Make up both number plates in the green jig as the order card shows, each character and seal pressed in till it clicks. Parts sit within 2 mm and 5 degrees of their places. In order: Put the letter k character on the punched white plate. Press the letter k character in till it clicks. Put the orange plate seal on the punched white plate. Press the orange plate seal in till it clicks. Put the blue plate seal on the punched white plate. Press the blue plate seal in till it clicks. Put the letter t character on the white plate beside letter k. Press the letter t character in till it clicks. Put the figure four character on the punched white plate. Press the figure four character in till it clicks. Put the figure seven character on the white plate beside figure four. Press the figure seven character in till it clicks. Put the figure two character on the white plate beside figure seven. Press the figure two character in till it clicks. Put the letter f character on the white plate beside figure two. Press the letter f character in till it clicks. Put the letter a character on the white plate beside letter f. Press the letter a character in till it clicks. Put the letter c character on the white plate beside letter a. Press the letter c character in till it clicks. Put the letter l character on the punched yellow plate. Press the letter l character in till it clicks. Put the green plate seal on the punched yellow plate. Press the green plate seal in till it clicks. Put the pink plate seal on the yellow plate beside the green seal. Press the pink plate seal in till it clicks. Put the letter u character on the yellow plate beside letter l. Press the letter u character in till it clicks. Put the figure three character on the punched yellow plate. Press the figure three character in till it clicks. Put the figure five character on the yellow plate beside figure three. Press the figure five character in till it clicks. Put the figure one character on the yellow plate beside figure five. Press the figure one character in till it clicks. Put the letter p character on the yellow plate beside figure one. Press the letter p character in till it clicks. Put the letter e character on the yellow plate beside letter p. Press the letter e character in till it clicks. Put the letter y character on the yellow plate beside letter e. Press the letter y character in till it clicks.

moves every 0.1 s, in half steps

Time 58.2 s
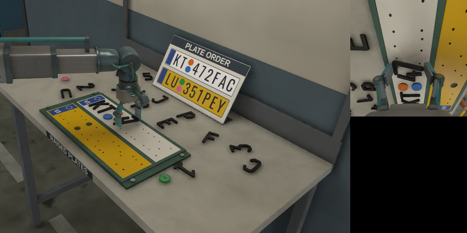C531 R467673528501600500427501432073e443615520

R499502497
hold
hold
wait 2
R500508500
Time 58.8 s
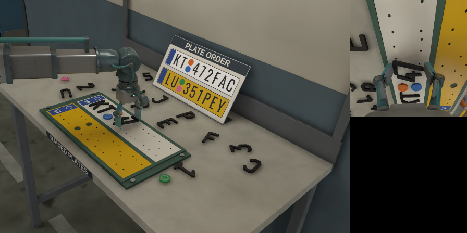C531 R467673528501600500427500432073e443615519

R499514502
R499518502
R500516500
R500514500
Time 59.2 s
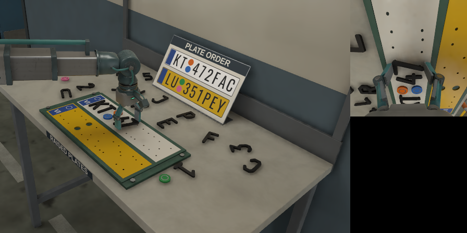C531 R467676528500600500427500432073e443617520

R500514500
R500510500
hold
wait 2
R500502500499500502510
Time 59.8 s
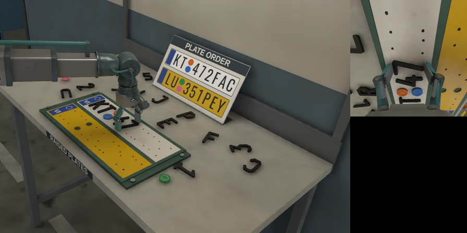C531 R467677528501600500427501432073e443619520

R500502500500500500508
hold
R500502500500500500500
hold
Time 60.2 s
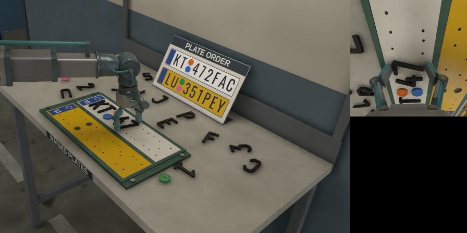C531 R467678528501600500427500432081e443619520

hold
R500494500
R500482500
R500478500
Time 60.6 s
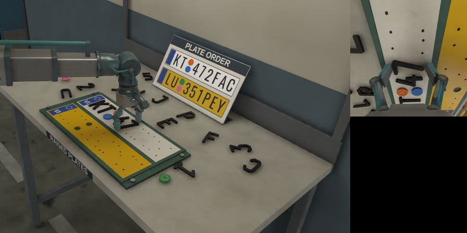C531 R467677528500600500427500432081e444618520

R500484500
hold
hold
R500500500500500500479
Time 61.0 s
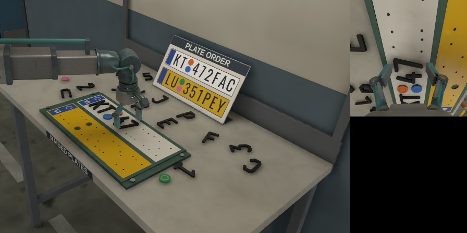C531 R467675528500600500427500432081e443617520

hold
hold
hold
hold
